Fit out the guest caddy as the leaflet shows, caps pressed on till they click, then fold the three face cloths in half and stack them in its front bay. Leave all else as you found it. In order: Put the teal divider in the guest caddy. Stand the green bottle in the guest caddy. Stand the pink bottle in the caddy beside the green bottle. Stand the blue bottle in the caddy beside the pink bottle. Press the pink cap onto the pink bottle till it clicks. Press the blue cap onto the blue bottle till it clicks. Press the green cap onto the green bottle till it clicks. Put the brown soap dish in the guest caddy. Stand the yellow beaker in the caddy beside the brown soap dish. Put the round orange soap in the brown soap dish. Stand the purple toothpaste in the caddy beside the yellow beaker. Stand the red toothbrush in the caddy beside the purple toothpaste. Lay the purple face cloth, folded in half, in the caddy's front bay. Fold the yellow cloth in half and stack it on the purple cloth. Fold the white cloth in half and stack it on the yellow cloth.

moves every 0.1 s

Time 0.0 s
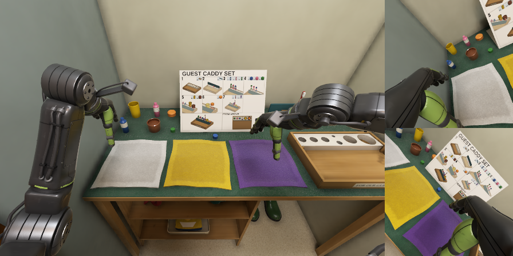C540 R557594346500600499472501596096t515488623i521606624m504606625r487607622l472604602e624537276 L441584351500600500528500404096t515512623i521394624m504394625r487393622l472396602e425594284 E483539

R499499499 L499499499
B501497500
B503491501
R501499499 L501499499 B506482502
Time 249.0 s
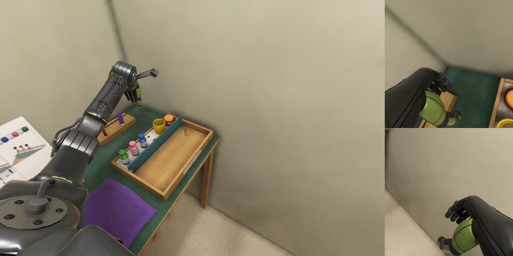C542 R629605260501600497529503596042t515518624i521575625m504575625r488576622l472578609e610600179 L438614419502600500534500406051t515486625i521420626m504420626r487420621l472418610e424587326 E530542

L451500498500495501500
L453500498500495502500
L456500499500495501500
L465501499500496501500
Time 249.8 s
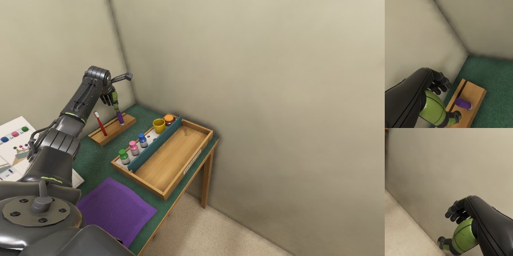C542 R629605260501600496529503596042t515518624i521575625m504575625r488576622l472578609e611600179 L412619419500600500542500409051t515486625i521420626m504420626r487420621l472418610e414584322 E530542

L499509498
L500504499
hold
hold
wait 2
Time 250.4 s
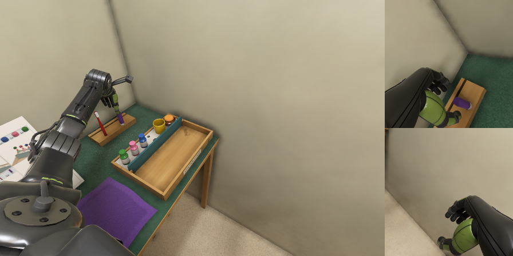C542 R629605260501600496529503596042t515518624i521575625m504575625r488576622l472578609e611600179 L411621420500600500542500409051t515486625i521420626m504420626r487420621l472418610e415584322 E530542

L501503498t500495500i500505500m500506500r500505500l500504500
L502508498
L502511499t500495500i500505500r500505500
L502512500t499495500i500505500m500504500r500504500l500503500
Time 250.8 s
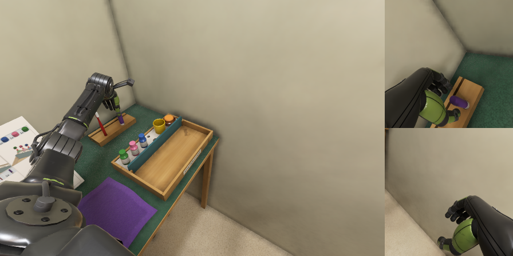C542 R629605260501600496529503596042t515518624i521575625m504575625r488576622l472578609e611600179 L412625419500600500542500409041t516481625i521425626m504426626r487425621l472421610e415586321 E530542

L502512499t500499500i500502500m500501500l500505500
L501510498t500495499i500504499m500503499
L500505498t500500499i500501500m500501500
Lt500495499i500503499m500502499
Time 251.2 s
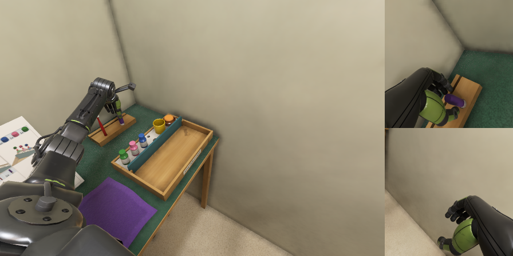C542 R629605260501600496529503596042t515518624i521575625m504575625r488576622l472578609e611600179 L412629419500600500542500409034t515478624i521429625m504428625r487428621l472426610e416588321 E530542

Lt500493499i500504500m500502500
Lt500492499i500505499
Lt500502501i500498501m500500501
Lm500499500
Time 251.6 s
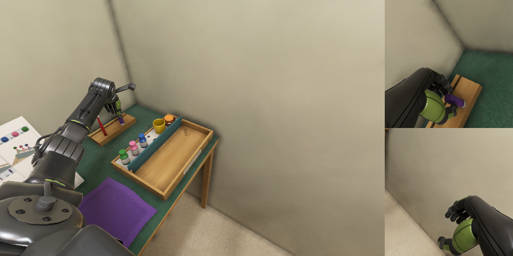C542 R629605260501600496529503596042t515518624i521575625m504575625r488576622l472578609e610600179 L412629419500600500542500409028t515474624i521431625m504429625r487428621l472426610e416588321 E530542

Lt500500501i500503500m500505500r500504500l500505500
Lt500496500i500506500
L500498499r500504500
Lt500496500i500505500m500505500r500504500l501506500
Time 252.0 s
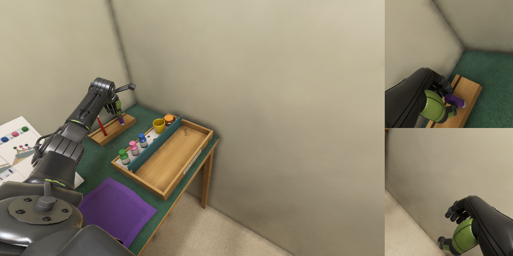C542 R629605260501600496529503596042t515518624i521575625m504575625r488576622l472578609e610600179 L413629419500600500542500409021t515472624i521436626m504435625r487432621l472431610e416588321 E530542

Lt500496500i500506500m500505500r500504500l501506500
Li500506500m500505500r500504500l500506500
Lt500501500i500501500m500502500r500504500l500506500
Lt500495499i500502499r500508500l500505500
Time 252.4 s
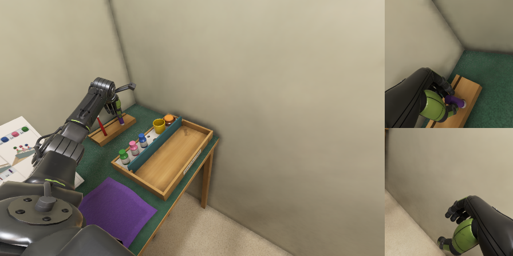C542 R629605260501600496529503596042t515518624i521575625m504575625r488576622l472578609e610600179 L413629419500600500542500409018t515472625i521439626m504438626r487437621l472439610e416587321 E530542

Lt501490497i500504498m500501499
Lt501486496i500506498m500502499
Lm500503498
Li499508498m500505498r500502500l500501500
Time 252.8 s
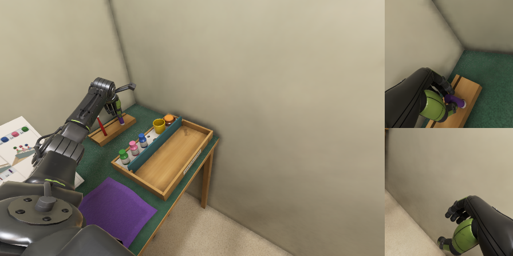C542 R629605260501600496529503596042t515518624i521575625m504575625r488576622l472578609e611600179 L413629419500600500542500409015t516468624i522439626m504437625r487443621l473441610e416588321 E530542

hold
hold
L500495499
L500490499
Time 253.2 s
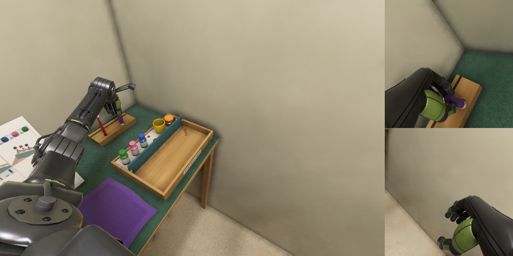C542 R629605260501600496529503596042t515518624i521575625m504575625r488576622l472578609e611600179 L413628419500600500542500409015t516469624i521439626m504438625r487445621l472442610e416587321 E530542

L500486499
L500484499
L500483499
L500483499
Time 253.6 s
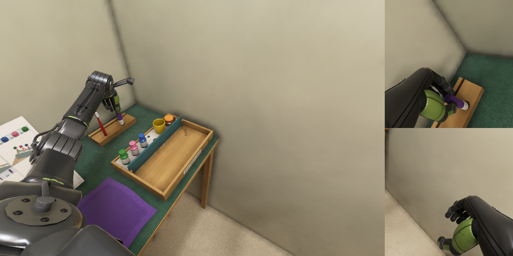C542 R629605260501600496529503596042t515518624i521575625m504575625r488576622l472578609e610600179 L413622419500600500542500409015t516469624i521439626m504438625r487445621l472442610e415586322 E530542

L500480499
L501477498
L506474495
L512475490
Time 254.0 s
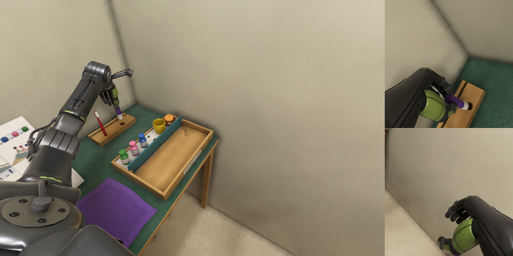C542 R629605260501600496529503596042t515518624i521575625m504575625r488576622l472578609e611600179 L414614419500600500542500409015t516469624i521439626m504438625r487445621l472442610e414583322 E530542

L522483484
L531493479
L535498476
L535499475
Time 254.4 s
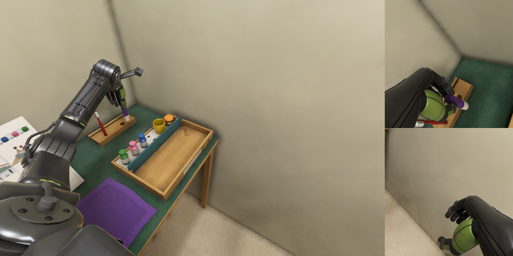C542 R629605260501600496529503596042t515518624i521575625m504575625r488576622l472578609e610600179 L427610410500600501543501409015t516468624i521439626m504438625r487445621l472442610e412586319 E530542

L536499475
L536499475
L536500475499500500500
L536500475e506507500
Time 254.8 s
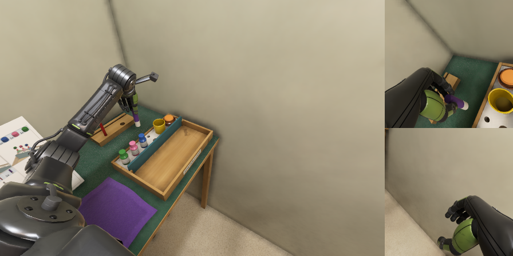C542 R629605260501600496529503596042t515518624i521575625m504575625r488576622l472578609e610600179 L440610401500600500543500410015t516468624i521439626m504438625r487445621l472442610e413590318 E530542

L535499476
L534499476
L531499479
L526499482
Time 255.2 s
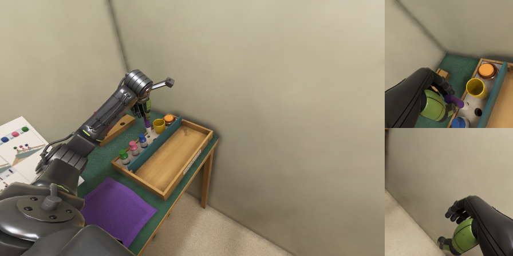C542 R629605260501600496529503596042t515518624i521575625m504575625r488576622l472578609e610600179 L456610390500600500543500410015t516468624i521439626m504438625r487445621l472442610e416593318 E530542

L517499488
L510499492
L504499496
hold
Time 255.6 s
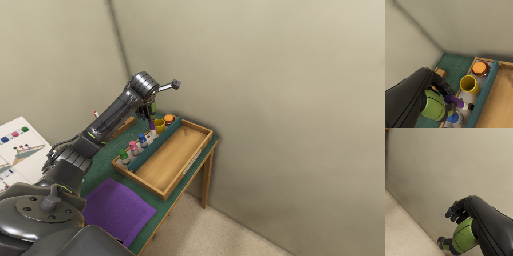C542 R629605260501600497529503596042t515518624i521575625m504575625r488576622l472578609e610600179 L460610387500600500543500409015t516468624i521439626m504438625r487445621l472442610e419595319 E530542

Lt499489497
hold
hold
L500502499
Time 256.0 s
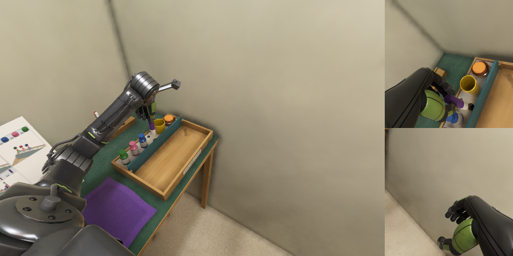C542 R629605260501600496529503596042t515518624i521575625m504575625r488576622l472578609e610600179 L460610387500600500542500409015t514469624i521440626m504438625r487445621l472442610e419595319 E530542

L500506499501500500500
L499510499
L499512499
L500512499501500499500
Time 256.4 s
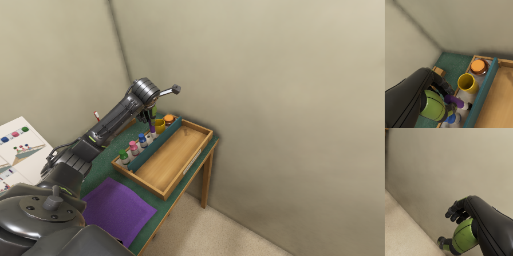C542 R629605260501600497529503596042t515518624i521575625m504575625r488576622l472578609e610600179 L460615387500600501542501409015t514469624i521440626m504438625r487445621l472442610e418597317 E530542

L500512499t502489497
L499510499501500500500
L499508500501500500500
L500504499
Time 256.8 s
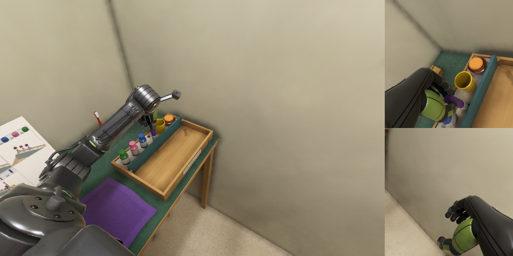C542 R629605260501600496529503596042t515518624i521575625m504575625r488576622l472578609e610600179 L460619387501600502542501409015t515469624i521440626m504438625r487445621l472442610e418599315 E530542

L500501499
hold
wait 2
L499500499
L499502499
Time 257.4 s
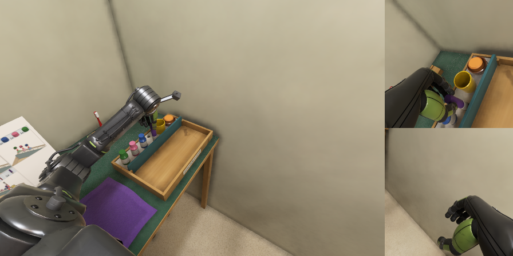C542 R629605260501600496529503596042t515518624i521575625m504575625r488576622l472578609e610600179 L460620387501600502542501409015t515469624i521440626m504438625r487445621l472442610e418599315 E530542

L499503499
L499504499
L500504499
L500504499
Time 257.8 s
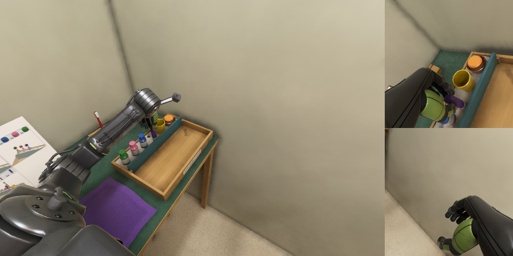C542 R629605260501600496529503596042t515518624i521575625m504575625r488576622l472578609e610600179 L461622387501600502542501409015t515469624i521440626m504438625r487445621l472442610e418600314 E530542

L500504499
L499504499
L499504499
L499504499
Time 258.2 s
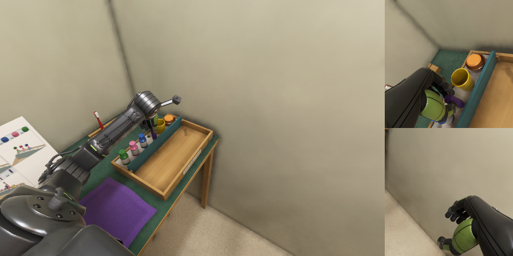C542 R629605260501600496529503596042t515518624i521575625m504575625r488576622l472578609e610600179 L460625387501600502542501409015t515469624i521440626m504438625r487445621l472442610e417600313 E530542

L500504499
L500504499
L499504499
L499504499
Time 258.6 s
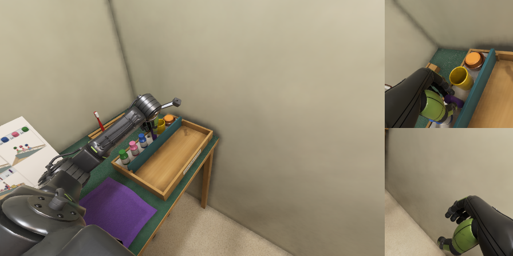C542 R629605260501600496529503596042t515518624i521575625m504575625r488576622l472578609e610600179 L460627387501600502542501409015t515469624i521440626m504438625r487445621l472442610e417601313 E530542

L500503499
L500503499
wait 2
Lt501492498i500506498m501504499
Lt500497499i500502499m500501499
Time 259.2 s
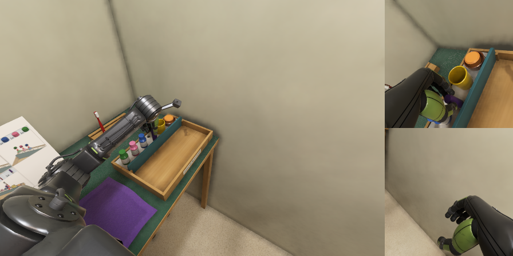C542 R629605260501600497529503596042t515518624i521575625m504575625r488576622l472578609e610600179 L460628387501600502542502409015t515469624i521440626m504438625r487445621l472442610e417602312 E530542

Lt500501500i500499500m500499500r500499500l500499500
Lt500503500i500497500m500497500r500496500l500496500
Lt500505500i500495500m500495500r500494500l500494500
Lt500506500i500492500m500494500r500488500l499489500
Lt500503500i500495500m500497500l500491500
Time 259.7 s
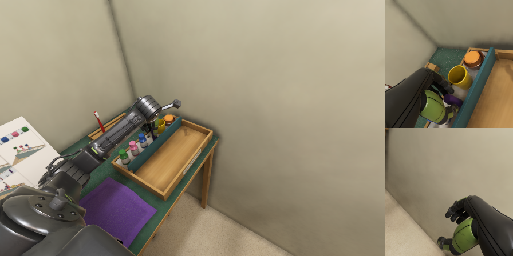C542 R629605260501600496529503596042t515518624i521575625m504575625r488576622l472578609e610600179 L460628387501600502542501409025t515474624i521434626m504433625r487438621l472436610e417602312 E530542

hold
Lt500499500
hold
hold
L499495499t500508500i500492500m500492500r500492500l500491500
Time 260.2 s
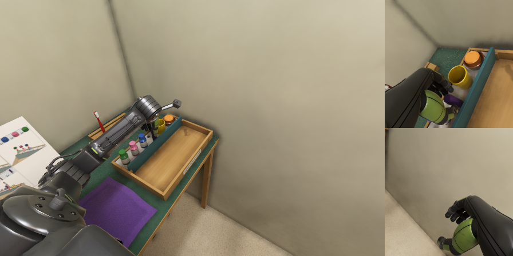C542 R629605260501600497529503596042t515518624i521575625m504575625r488576622l472578609e610600179 L460628387501600502542501409028t515474624i521432626m504432625r487431621l472430610e417602312 E530542

L499489499e498494504
L499480500
L499474500
L496472500
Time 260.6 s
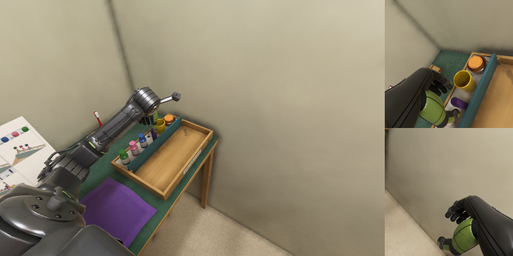C542 R629605260501600496529503596042t515518624i521575625m504575625r488576622l472578609e610600179 L460620387501600502542502409043t515482624i521424626m504424625r487424621l472421610e417599314 E530542

L489473501
L477476503
L465481505
L456484506
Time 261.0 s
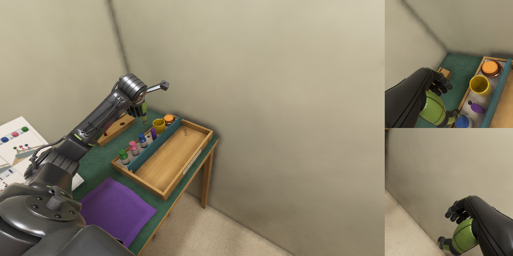C542 R629605260501600497529503596042t515518624i521575625m504575625r488576622l472578609e610600179 L449611389501600502542501409044t515482624i521424626m504424625r487424621l472421610e412594315 E530542

L452484507
L451484508
L452484508499500501500
L452484508e481481491
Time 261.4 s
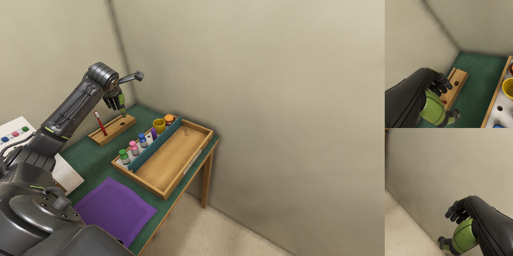C542 R629605260501600497529503596042t515518624i521575625m504575625r488576622l472578609e611600179 L428605393500600501542501409044t515482624i521424626m504424625r487424621l472421610e403587310 E530542

L453485508
L457488507
L461492505
L465496505
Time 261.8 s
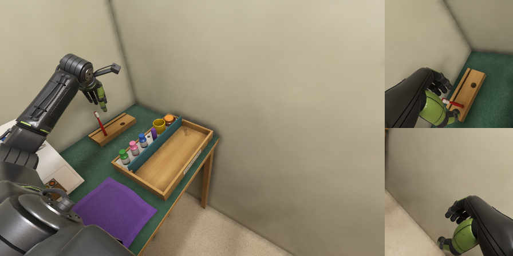C542 R629605260501600497529503596042t515518624i521575625m504575625r488576622l472578609e611600179 L410601397500600501542500409044t515482624i521424626m504424625r487424621l472421610e397581307 E530542

L468500505
L474504504
L482508502
L491513501
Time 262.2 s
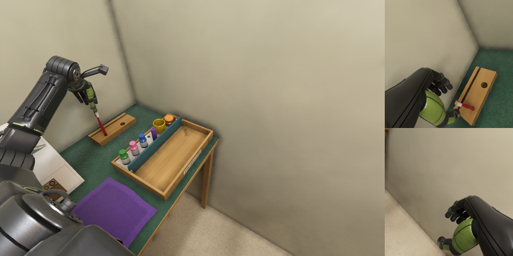C542 R629605260501600497529503596042t515518624i521575625m504575625r488576622l472578609e611600179 L400603398500600501542501409044t515482624i521424626m504424625r487424621l472421610e396581306 E530542

L497516500
L500516499
L500516499500500500500
L500517499
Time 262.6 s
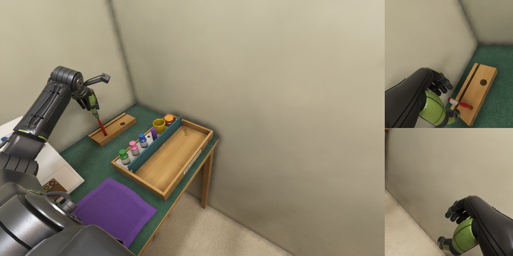C542 R629605260501600497529503596042t515518624i521575625m504575625r488576622l472578609e611600179 L399611398500600500542500409044t515482624i521424626m504424625r487424621l472421610e397585304 E530542

L500517499
L501517499
L501516500
L500513499
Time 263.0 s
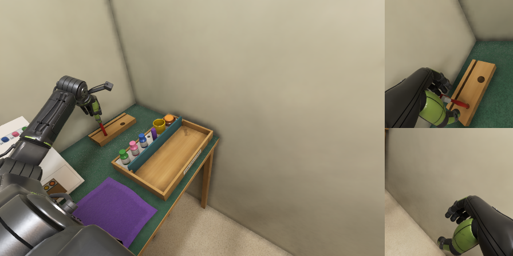C542 R629605260501600497529503596042t515518624i521575625m504575625r488576622l472578609e611600179 L400619399500600500542500409044t515482624i521424626m504424625r487424621l472421610e398589303 E530542

L500510499
L500505499
hold
hold
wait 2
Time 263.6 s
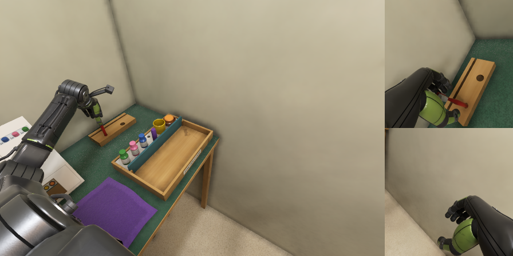C542 R629605260501600497529503596042t515518624i521575625m504575625r488576622l472578609e611600179 L400621398500600500542500409044t515482624i521424626m504424625r487424621l472421610e398590302 E530542

L500502499t500495500i500506500m500505500r500505500l500504500
L500505500l500510500
L499508500t500495500i500506500m500505500
L499509499t500496500i500506500m500505500r500505500l500504500
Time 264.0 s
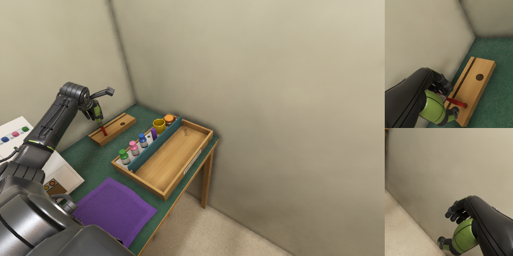C542 R629605260501600497529503596042t515518624i521575625m504575625r488576622l472578609e611600179 L399624399500600501542500409033t515477624i521430626m504429625r487428621l472430610e399591302 E530542

L500510499t500497500m500505500l500502500
L500508499t500497500r500504500e499500499
Lt500501500m500501500
Lt500496499i500503499m500501499
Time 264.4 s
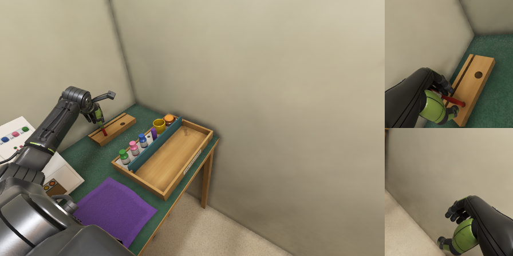C542 R629605260501600497529503596042t515518624i521575625m504575625r488576622l472578609e611600179 L399627398500600500542500409026t515475624i521434626m504433625r487433621l472431610e399591301 E530542

L500499499500499500500t500498500i500500499m500501500
Lt500497500i500502500m500501500
Lt500494499i500503499m500502500
Lt500497500i500503500m500504500r500504500l500506500
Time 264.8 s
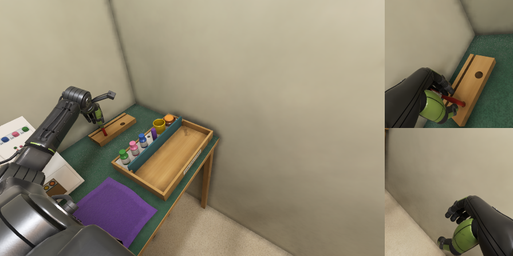C542 R629605260501600497529503596042t515518624i521575625m504575625r488576622l472578609e611600179 L399627398500600500543500410019t515470624i521437625m504435625r487433621l472431610e399592301 E530542

Lt500497500i500504500m500505500
Lt500499501m500504500r500504500l500506499
Lt500498500i500503500m500505500r500504500l501507499
Lt500497500i500504500m500505500r500504500
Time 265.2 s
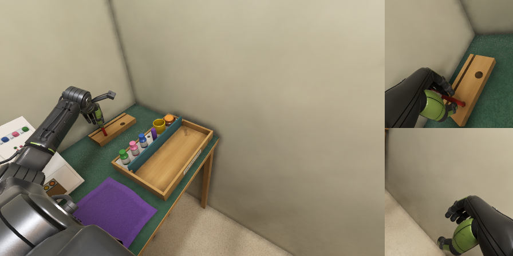C542 R629605260501600497529503596042t515518624i521575625m504575625r488576622l472578609e611600179 L399627398500600500543500410013t515468624i521440625m504441625r487439621l472440609e399592302 E530542

Lt500496500i500504500m500505500r500505500l500505500
Li500504500m500505500r500505500l500504500
Lt500497500i500504500m500505500r500505500l500504500
Lt499501500i500504500m500501500r500505500l500504500
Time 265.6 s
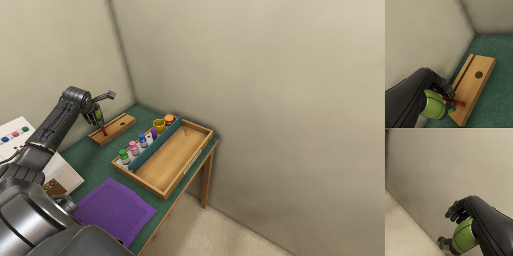C542 R629605260501600497529503596042t515518624i521575625m504575625r488576622l472578609e611600179 L399627398500600500543500410005t516466624i521445625m504446626r487445621l472446609e399592302 E530542

Li500504500m500499500r500505500
Lt500497499i500500499m500502499r500506500l500503500
Lt501492498i499501499m500503499
Lt501491498i499502499m500504499
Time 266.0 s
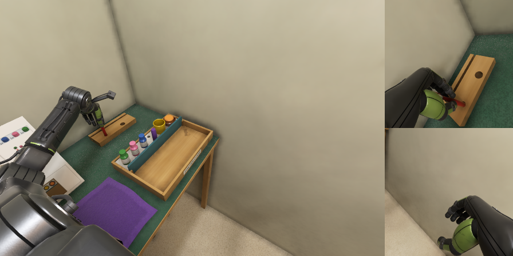C542 R629605260501600497529503596042t515518624i521575625m504575625r488576622l472578609e611600179 L399627398500600500543500410004t515465624i521447625m504446626r487450622l472449609e399592302 E530542

hold
Lt500494498i500504498m501504498
Lt499494498
hold
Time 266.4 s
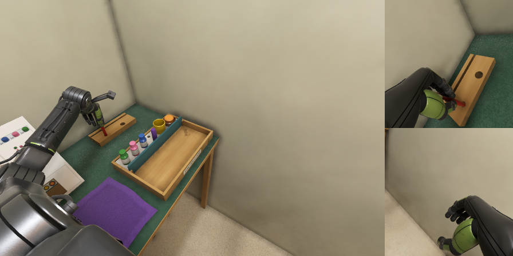C542 R629605260501600497529503596042t515518624i521575625m504575625r488576622l472578609e611600179 L399627398500600500543500410003t516464624i521448624m504446626r487451621l472449609e399592302 E530542

L500498499i500502499
L500495499
L501492500
L501489500
